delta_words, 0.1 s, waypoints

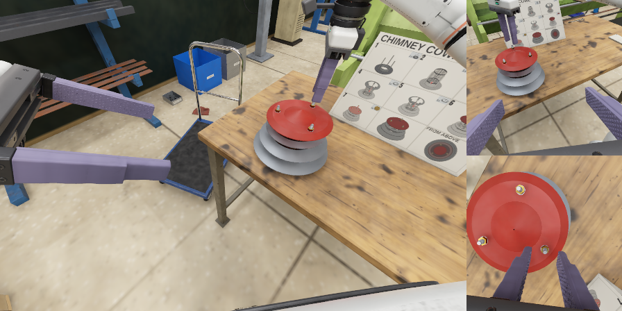R 239 290 479, 0 100 1, 31 -1 95, 40. L -114 178 189, 79 52 31, 41 -8 -91, 128. Base. Camera 476, 0 76 65, 100 0 0

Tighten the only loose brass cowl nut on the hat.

R right 6 up 20 near 22 tipnear 1 L right 0 B500500500
